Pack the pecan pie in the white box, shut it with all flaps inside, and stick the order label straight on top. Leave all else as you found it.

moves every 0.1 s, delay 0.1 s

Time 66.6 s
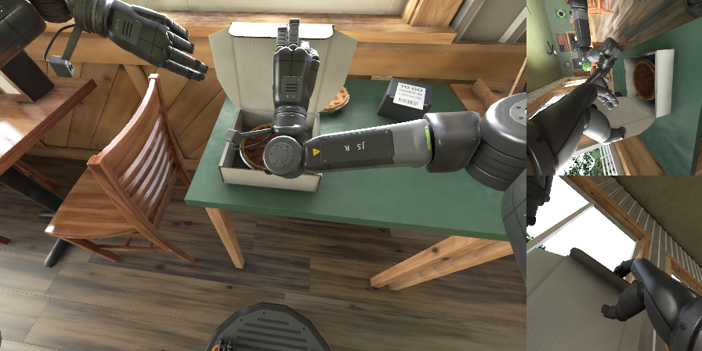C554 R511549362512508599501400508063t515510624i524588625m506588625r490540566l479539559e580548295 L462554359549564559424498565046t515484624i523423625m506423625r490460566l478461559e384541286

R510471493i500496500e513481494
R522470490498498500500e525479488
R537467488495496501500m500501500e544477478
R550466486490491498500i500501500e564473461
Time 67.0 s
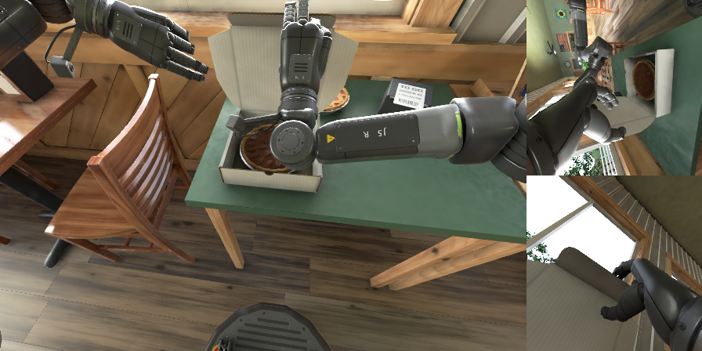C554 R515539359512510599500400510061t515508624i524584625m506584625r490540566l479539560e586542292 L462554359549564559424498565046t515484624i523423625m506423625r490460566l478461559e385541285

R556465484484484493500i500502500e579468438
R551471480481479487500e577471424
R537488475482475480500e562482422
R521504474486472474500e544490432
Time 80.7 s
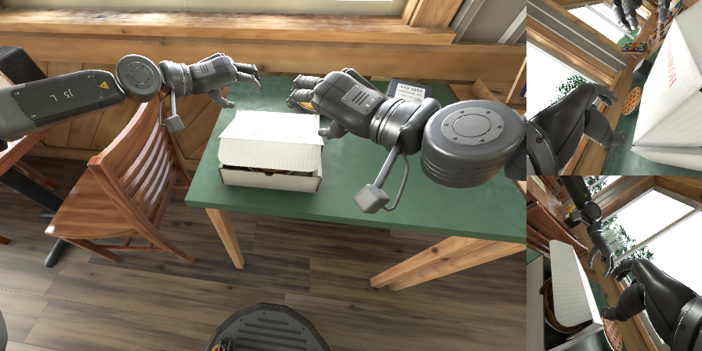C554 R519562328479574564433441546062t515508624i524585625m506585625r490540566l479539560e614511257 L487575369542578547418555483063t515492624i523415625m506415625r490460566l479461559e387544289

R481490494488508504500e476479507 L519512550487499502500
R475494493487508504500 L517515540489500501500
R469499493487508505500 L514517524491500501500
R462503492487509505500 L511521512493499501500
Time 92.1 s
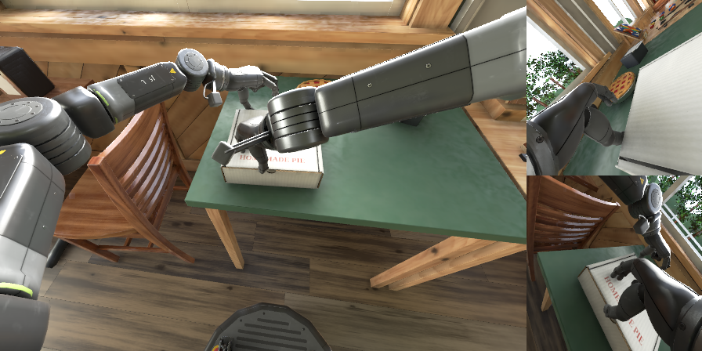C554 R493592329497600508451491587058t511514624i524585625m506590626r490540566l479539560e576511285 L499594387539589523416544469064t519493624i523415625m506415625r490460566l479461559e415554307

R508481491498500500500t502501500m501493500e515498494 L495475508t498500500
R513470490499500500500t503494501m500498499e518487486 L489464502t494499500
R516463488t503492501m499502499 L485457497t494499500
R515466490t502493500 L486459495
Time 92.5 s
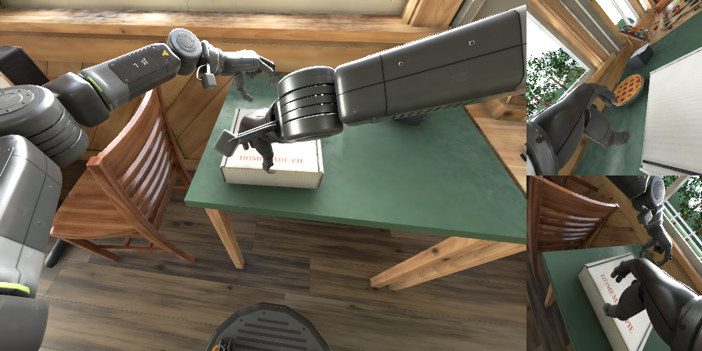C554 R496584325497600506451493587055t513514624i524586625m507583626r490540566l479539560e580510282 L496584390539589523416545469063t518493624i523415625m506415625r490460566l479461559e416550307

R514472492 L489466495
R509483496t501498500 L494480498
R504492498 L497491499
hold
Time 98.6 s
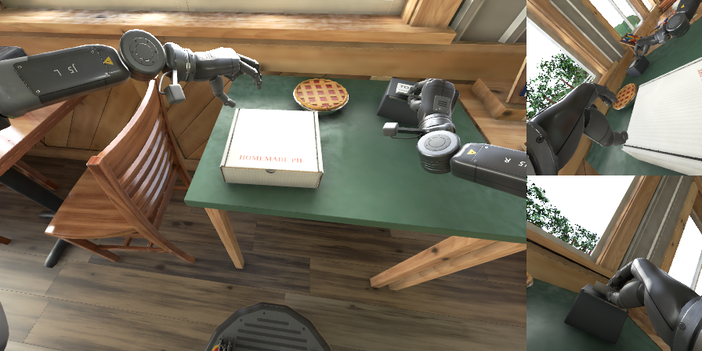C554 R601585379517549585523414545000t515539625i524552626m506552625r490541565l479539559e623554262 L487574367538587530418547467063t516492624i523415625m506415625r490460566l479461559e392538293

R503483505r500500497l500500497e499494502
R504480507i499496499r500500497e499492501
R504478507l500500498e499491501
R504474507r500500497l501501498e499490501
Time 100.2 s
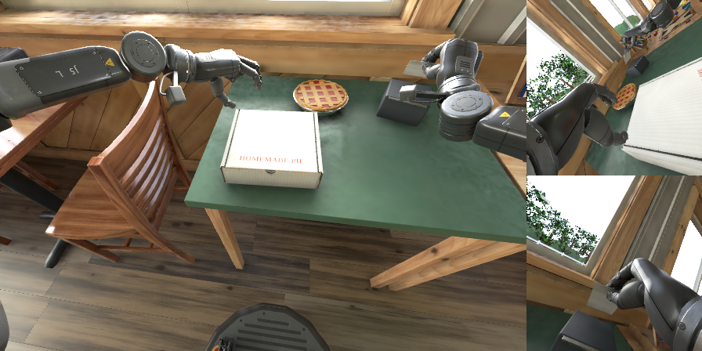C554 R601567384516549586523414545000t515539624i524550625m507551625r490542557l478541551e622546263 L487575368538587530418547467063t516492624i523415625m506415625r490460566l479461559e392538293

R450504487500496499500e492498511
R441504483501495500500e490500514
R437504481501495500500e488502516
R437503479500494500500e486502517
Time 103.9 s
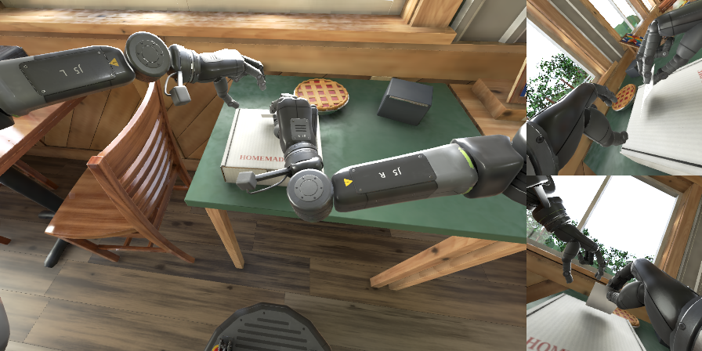C554 R506575346481548585507414550000t515539624i524550625m507551625r490543556l478541551e590552290 L490575367538587530418547467063t516492624i523415625m506415625r490460566l479461559e394537293

R500513489e497508501 L521504495
R500514489e498510501 L523506494
R500513490 L525506494
R500511492 L525506494
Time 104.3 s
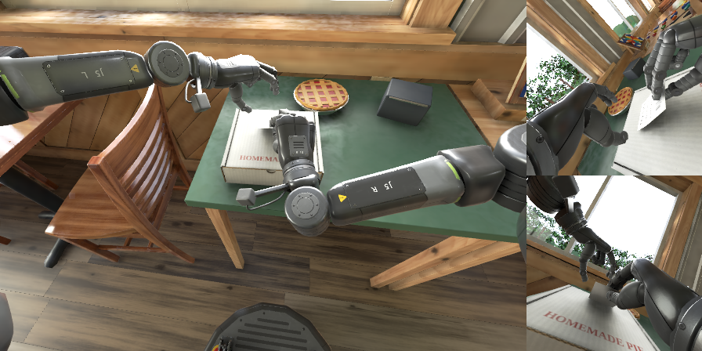C554 R506581343481549585507414550000t515539624i524550625m507551625r490543556l478541551e589556291 L498578366538587530418547467063t516492624i523415625m506415625r490460566l479461559e399535297

R500511493 L524506494
R500509494 L522507494
R500508495 L521508493
R500507496 L519507494
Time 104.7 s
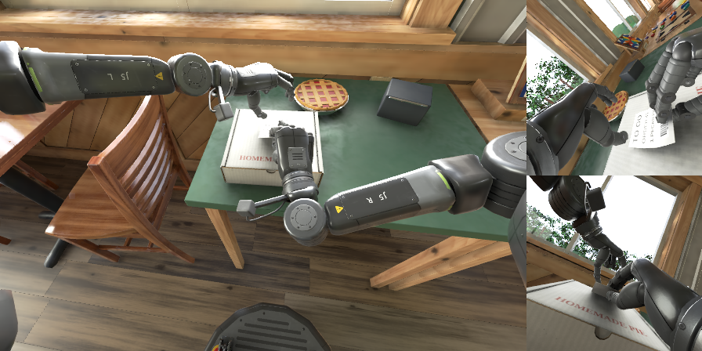C554 R505586340481548585507414550000t515539624i524550625m507551625r490543556l478541551e588560291 L508581364538587530418547467063t516492624i523415625m506415625r490460566l479461559e406530300

R500505497 L515508495
R500503498 L510507496
R500501498 L505507497
L502507497
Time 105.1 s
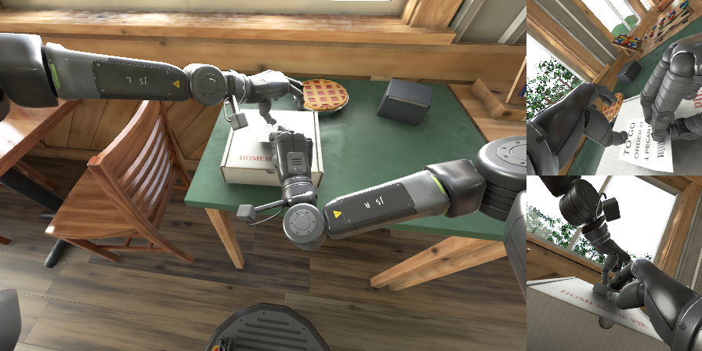C554 R505588340481548585507414550000t515539624i524550625m507551625r490543556l478541551e588562291 L513585362538587530418547467063t516492624i523415625m506415625r490460566l479461559e412527302

L501506498
L501503498
L501502499
hold
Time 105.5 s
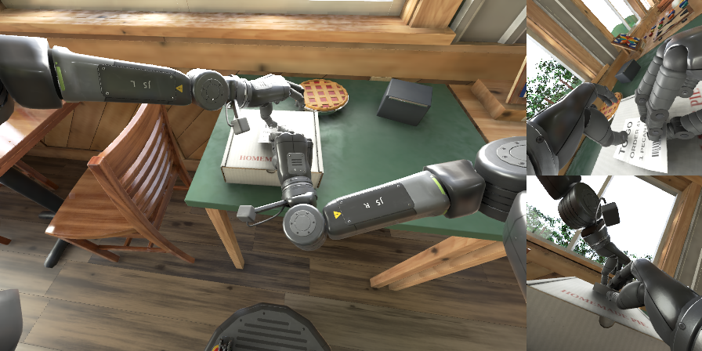C554 R505588340481548585507414550000t515539624i524550625m507551625r490543556l478541551e588562291 L513587362538587530418547467062t515492624i523415625m506415625r490460566l479461559e413527303

Lt500500501
hold
hold
Rt501504499i499498499m499498499 Lt500501500
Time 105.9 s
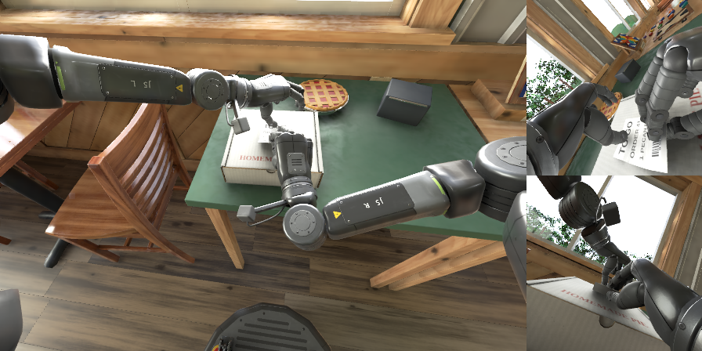C554 R505588340481548585507414550000t515539624i524550625m507551625r490543556l478541551e588562291 L513587362538587530418547467061t515491625i523415625m506415625r490460566l479461559e413527303

Rt499500500i500499500m500499500
Rt500499500i500501500m500501500 Lt500502500
Rt500498500i500502500m500502500 Lt500503500
Rt500498500i500503500m500503500
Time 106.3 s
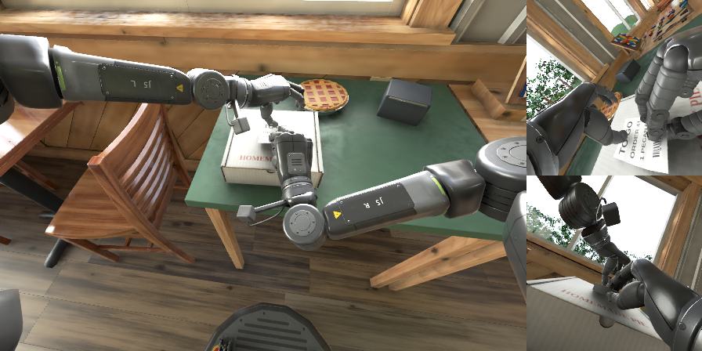C554 R505588340481549585507414550000t515538625i524551625m507552625r490543556l478541551e588562291 L513587362538587530418547467061t515490625i523415625m506415625r490460566l479461559e413527303

Rt500497500i500503500m500503500
Rt500491500i500510500m500510500r500499502l500500502 Lt500503500
Rt500490499i500510500m500510500r500497504l500499503
Rt500491499r500498506l501498504 Lt500504500
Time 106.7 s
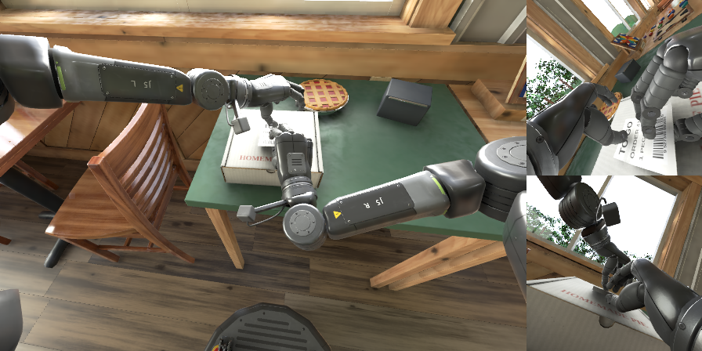C554 R505588340481548585507414550012t515531625i523558625m507559625r490542558l478541552e588562291 L513587362538587530418547467061t515491624i523415625m506415625r490460566l479461559e413527303

Rt500494499r500499504l501499505
Rt500494500l500500503
Rr500500502l500500503
R500499496r500500502 Lt499504500
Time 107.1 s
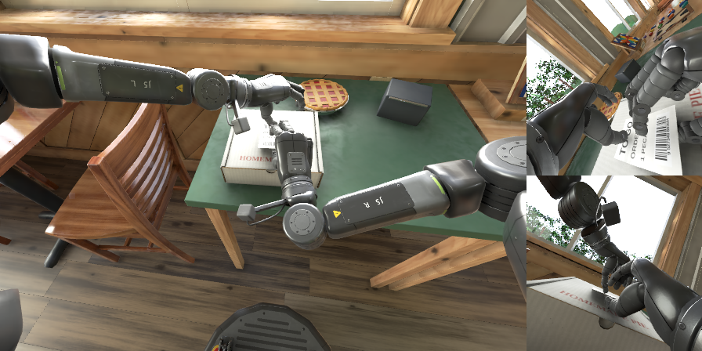C554 R505588340481548586507414550021t515527623i524563625m507564625r490540563l478540557e588562291 L513587362538587530418547467062t515491625i523415625m506415625r490460566l479461559e413527303

R500499495r500500502
R500498492t499497501r500500502l500500501e499497501 Lt499504500
R499496489
R499495485t500498501
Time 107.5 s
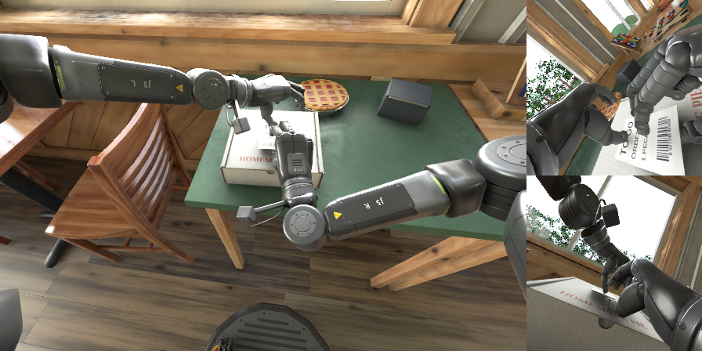C554 R505588339481548586507414550023t515526624i524563625m507564625r490540565l478539559e588562291 L513586362538587530418547467062t516492625i523415625m506415625r490460566l479461559e413527302

R499495482t500500501 Lt498504499
R499495480499498499500t501502500
R499495483499495498500t501505500e505493499
R500496486498491496500e513485496 Lt498504500
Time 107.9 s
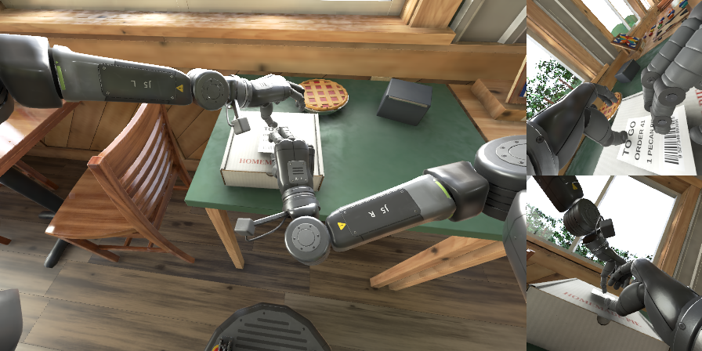C554 R505586332480549585505414551023t515526625i524563625m507564625r490540566l478539559e587562291 L513587362538587530418547467062t515492624i523415625m506415625r490460566l479461559e413527303

R500496488496487495500e521479492
R500496488495484493500e526475488
R500496488494483493500t500501500e527473486
R500497487495482493500e526474484
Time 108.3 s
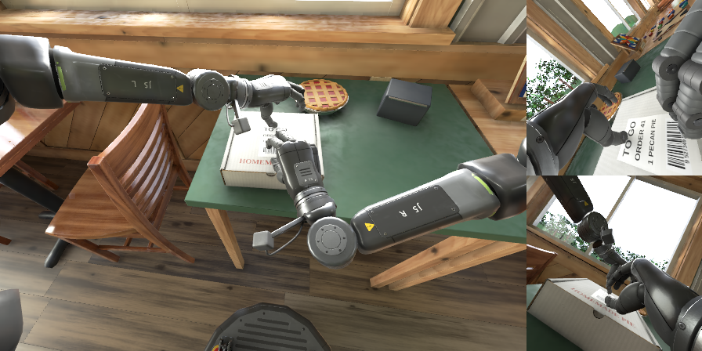C554 R504585327469556577488417555019t515529625i524563625m507564625r490540566l478539559e594554289 L513587362538587530418547467063t515492624i523415625m506415625r490460566l479461559e413527303

R499500486495482493500
R497503484495483493500
R496508482494483493500
R496513481495484493500 L499500500
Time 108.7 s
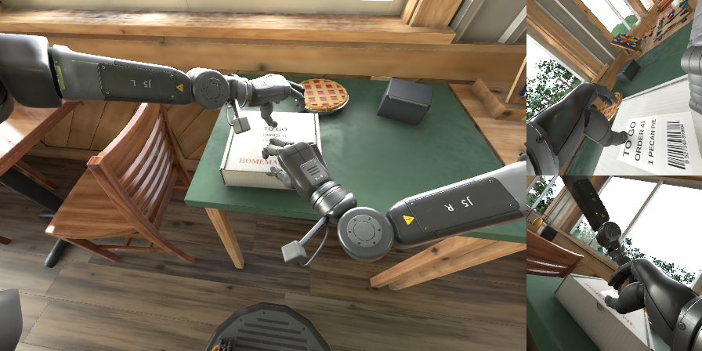C554 R503586320458565564466424555018t515530625i524563625m507564625r490540566l478539559e604545282 L513586362538587530418547467063t515492624i523415625m506415625r490460566l479461559e413527303

R497517482496486494500e508495492 L499498501
R498521487497490496500e503502497 L500497505t498503501
R500525493 L500497509
R503525499 L500500509t501498500
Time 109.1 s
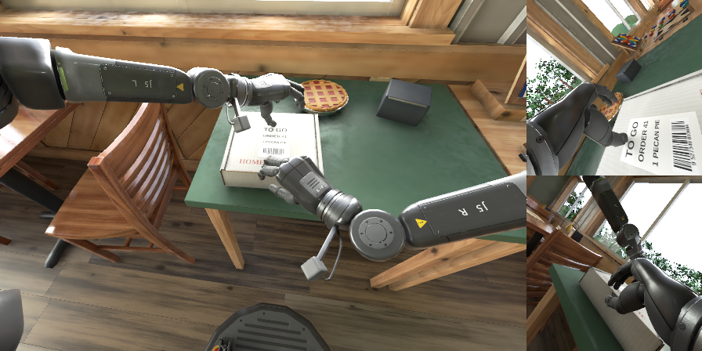C554 R502595314453571552451430552018t515530625i524563625m507564625r490540566l478539559e608543279 L514586363538587530418547467066t514495625i523415625m506415625r490460566l479461559e413528303

R506516504500500500500 L500502505t501497500
R506509505 L500502498
R506505505 L500501492
R505503505m499501501 L500501488t502500499
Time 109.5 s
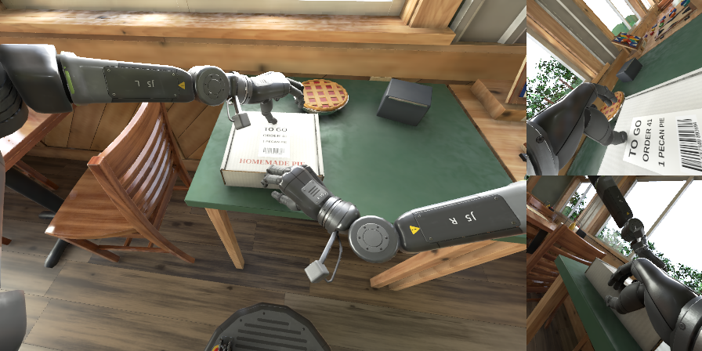C554 R503601315452571552451430551018t515530625i524563625m507563625r490540566l478539559e609549278 L513587365538587530418547467062t513491625i523415625m506415625r490460566l479461559e413531304

L500501483
R501500502 L498500480
L498499478t502503500
L498499479e500483493
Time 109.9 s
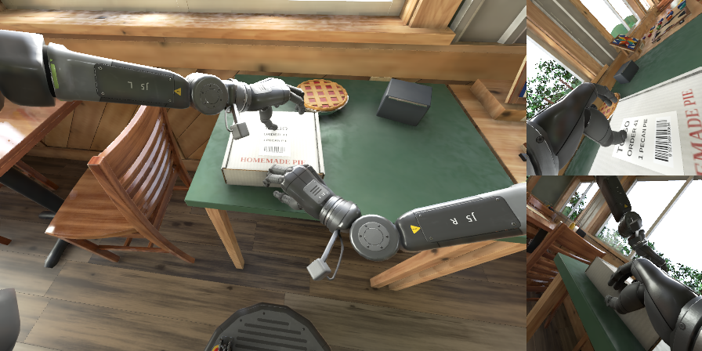C554 R504602316452571552451430551018t515530625i524563625m506563625r490540566l478539559e610550277 L513587358538587531418547467061t515490624i523415625m506415625r490460566l479461559e413525302

L499500479t502503501e499487494
L498500479e498489494
Rm499501500 L498499478e499489494
L498500479e500491495
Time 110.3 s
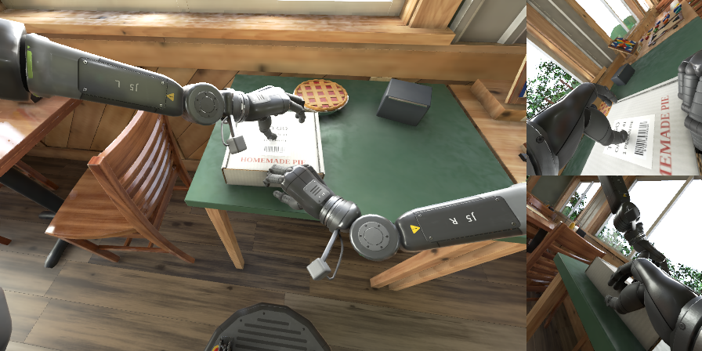C554 R504602316452571552451430551018t515530625i524563625m506563625r490540566l478539559e610550277 L512587350538587531418548467061t515491625i523415625m506415625r490460566l479461559e413518299

L499500479t501503500e500491495
L499498481e498490494
Rm500502501 L499494485t501503500e499491494
R501499499 L499491491e499493495
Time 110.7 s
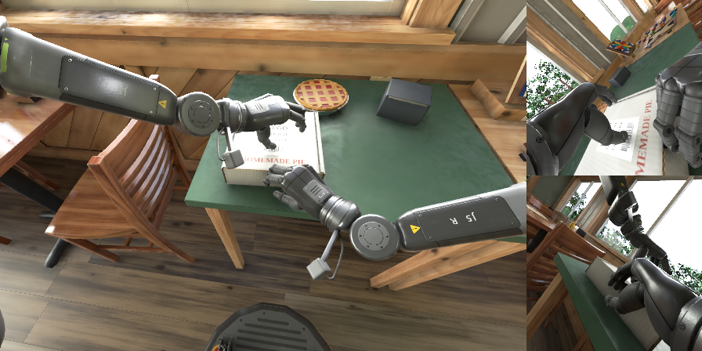C554 R504602316452571552451430551018t515530625i524563625m506563625r490540566l478539559e610550278 L511586342538587530418547467063t516493625i523415625m506415625r490460566l479461559e413513297

R500499495 L500491495t499500500e497495496
R499499494e501504499 L500492498t499498500e497498498
R499499495m500499500e502504499 Le498500499
hold
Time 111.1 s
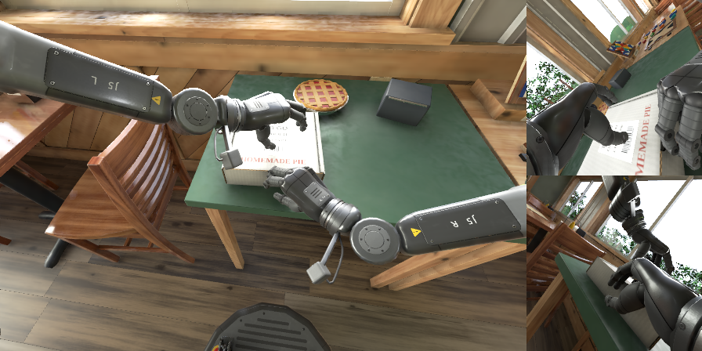C554 R504602314453571552451430552019t515530625i524563625m506565626r490540566l478539559e610551277 L511584340538587530418547467063t515493625i523415625m506415625r490460566l479461559e412511295

L500499499
hold
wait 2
R499499499
R498499499
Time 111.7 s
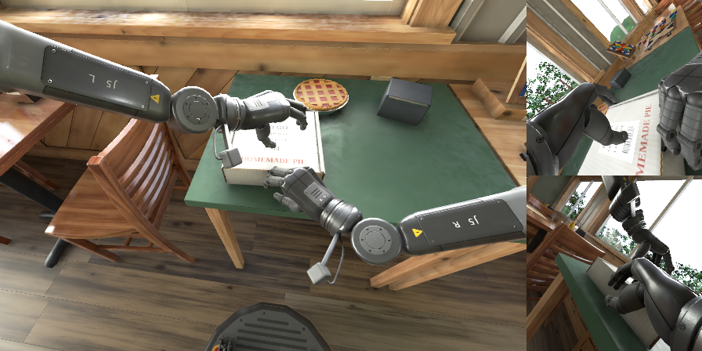C554 R504602314453571552451430552018t515530625i524563625m506564626r490540566l478539559e611551277 L511583340538587530418547467062t515492625i523415625m506415625r490460566l479461559e412511294

hold
hold
hold
R501495499t500495499i500505500m500505499 L498495499t500506500i500494500m500493500
R502490498t500489499i500511500m500511499 L496489499t500512500i500488500m500488500
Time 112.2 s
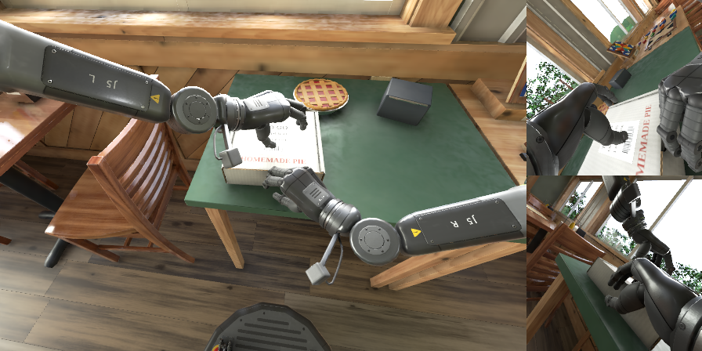C554 R504602314453571552451430552019t515530625i524563625m506564626r490540566l478539559e610551277 L511583340538587530418547467063t515492625i523415625m506414625r490460566l479461559e412511294

R505481498t500485500i500515500m500515500 L490482499t500514499i500488500m500486500
R509474498t500483500i500517500m500517500 L484477498i500491500
R518470502e519474478 L475476498t500505500
R526469506m500506500e524473469 L469478497i500498500
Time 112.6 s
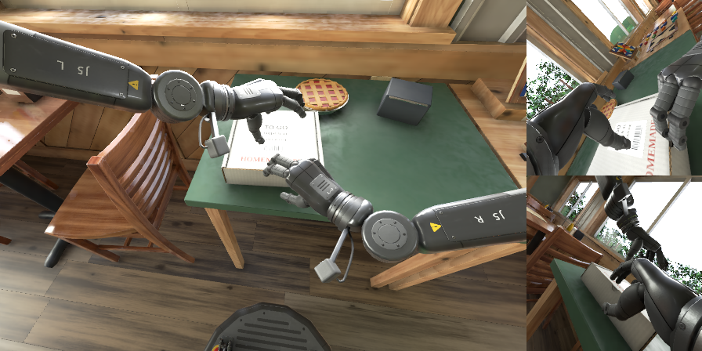C554 R507594314453571552451430552054t515512624i524582625m506582625r490540566l478539559e613547274 L506576340538587531418548467092t515506624i524400626m507400625r490460566l479461559e407509290

R532469509e528476461 L464480496
R534469510 L462481495
R535469511 L462481495
R532471510 L464483495
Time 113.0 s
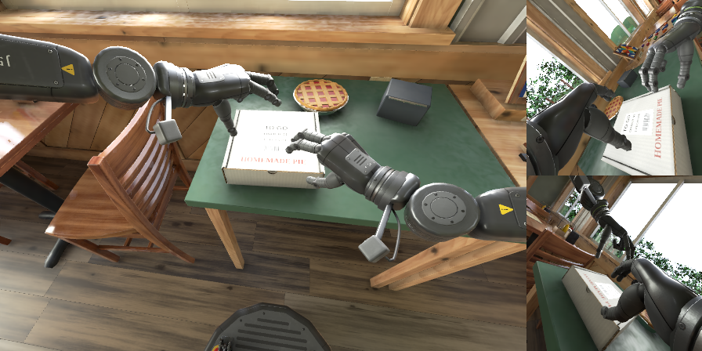C554 R520581318453571552451430552062t515508624i524585625m506586625r490540566l478539559e623537260 L492568339539587531418548467094t515508624i524399626m506399625r490460566l479461559e393510280

R525478507 L473487497
R517485505 L482491498
R508492503 L491496499
R503497500 L497498499
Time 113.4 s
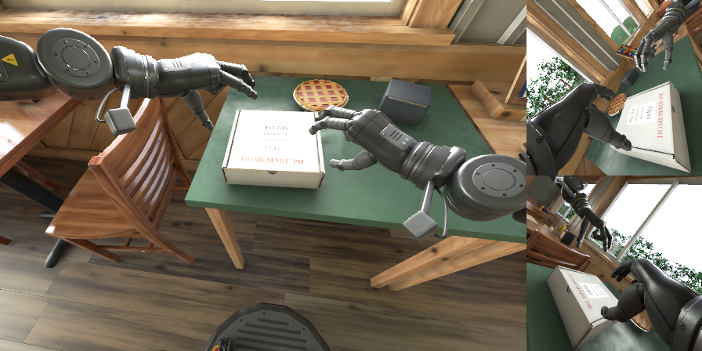C554 R529573321453571552451430552062t515508624i524585625m506586625r490540566l478539559e630535247 L482564338539587531418548467094t515508624i524399626m506399625r490460566l479461559e384514272

R500499499
hold
hold
hold
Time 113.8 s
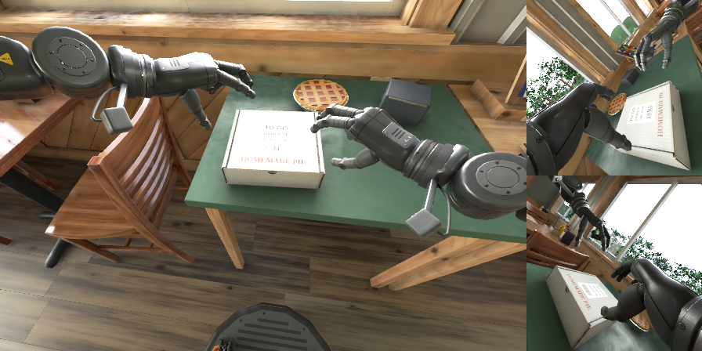C554 R530573321453571552451430552062t515508624i524585625m506586625r490540566l478539559e630535246 L481564338538587530418547467094t515508624i524399626m506399625r490460566l479461559e383514271

hold
hold
hold
hold
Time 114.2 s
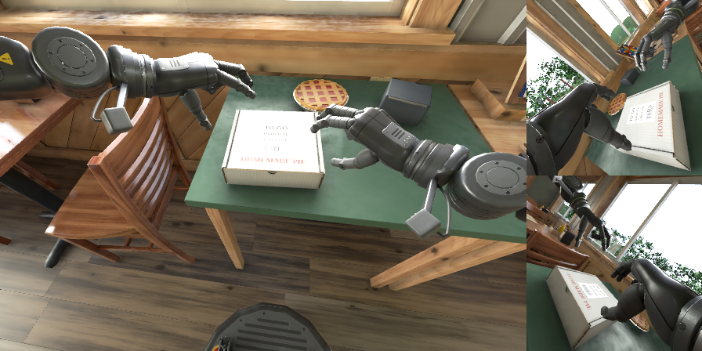C554 R529573321453571552451430552062t515508624i524585625m506586625r490540566l478539559e630535246 L481564338538587530418547467094t515508624i524399626m506399625r490460566l479461559e383514271

hold
hold
hold
hold
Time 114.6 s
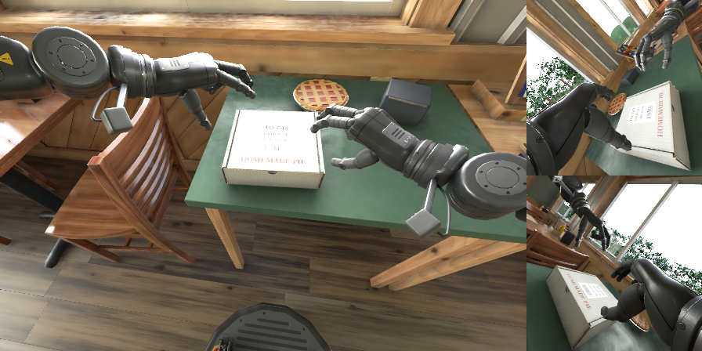C554 R529573321453571552451430552062t515508624i524585625m506586625r490540566l478539559e630535246 L481564338538587530418547467094t515508624i524399626m506399625r490460566l479461559e383514271

done
